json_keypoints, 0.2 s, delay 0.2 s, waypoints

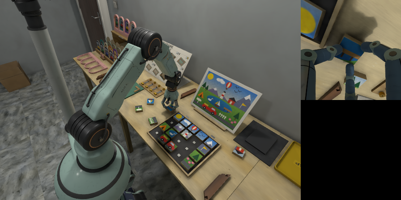R 490 157 39, 0 0 -100, -11 99 0, 43, tips 0 -26 145, 28 13 147, -28 14 147. Base. Camera 0 -418 805, 36 63 -69, 85 -53 -4
{"arm": {"points": [489.8, 157.2, 159.2, 493.6, 126.0, 39.2, 487.0, 188.6, 39.3], "thumb": [0.0, -26.2, 145.3], "index": [27.6, 13.4, 146.7], "middle": [-28.2, 13.7, 146.6]}, "base": [0.0, 0.0, 0.000]}

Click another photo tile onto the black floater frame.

{"arm": {"points": [489.8, 157.2, 184.2, 492.8, 133.3, 64.2, 487.7, 181.5, 64.2], "thumb": [0.0, -21.4, 143.7], "index": [14.7, 8.5, 142.6], "middle": [-15.3, 8.8, 142.5]}, "base": [-0.1, -0.2, 0.000]}
